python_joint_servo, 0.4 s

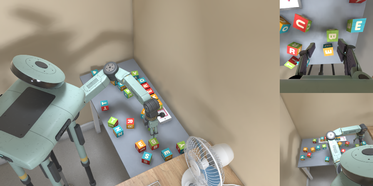R joints 21 108 87 101 72 90 -78, 369 -478 141, 1 0 -100, -70 -71 0, 68. Torso joints 608. Camera -559 -819 1620, 60 27 -75, 39 -92 -1
arm.servo_j([0.368, 1.881, 1.515, 1.762, 1.262, 1.566, -1.362])
arm.gripper.move(0.068)
torso.move(0.608)

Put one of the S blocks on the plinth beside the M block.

arm.servo_j([0.576, 1.834, 1.512, 1.764, 1.304, 1.574, -0.956])
